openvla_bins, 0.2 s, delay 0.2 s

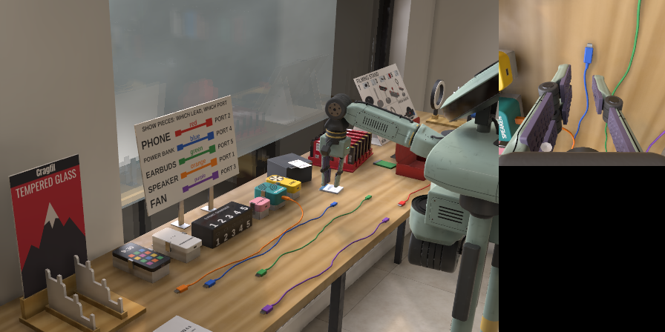R 262 45 2000, -3 91 40, 86 24 -46, 24. Base. Camera 830, 1 -94 -35

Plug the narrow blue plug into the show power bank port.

129 136 131 126 130 129 52 128 128 128
